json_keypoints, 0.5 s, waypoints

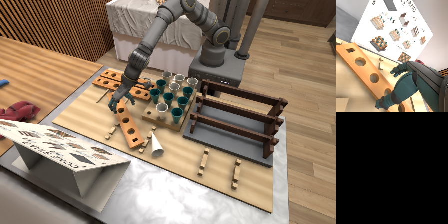R 584 -259 93, -1 1 -100, 82 -57 -1, 70, tips 13 -2 104, 18 80 106, 3 80 105. Base. Camera 955 96 636, -59 -24 -77, -39 92 1
{"arm": {"points": [585.2, -260.1, 213.3, 547.2, -233.6, 93.8, 621.2, -284.8, 92.8], "thumb": [12.5, -2.3, 104.4], "index": [18.0, 80.2, 105.7], "middle": [3.4, 80.3, 105.3]}, "base": [0.0, 0.0, 0.000]}

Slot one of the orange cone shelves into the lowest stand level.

{"arm": {"points": [592.8, -271.6, 190.3, 557.1, -242.4, 70.6, 627.1, -299.2, 69.9], "thumb": [12.6, -2.3, 104.5], "index": [18.0, 80.4, 105.7], "middle": [3.4, 80.6, 105.4]}, "base": [0.1, 0.0, 0.000]}
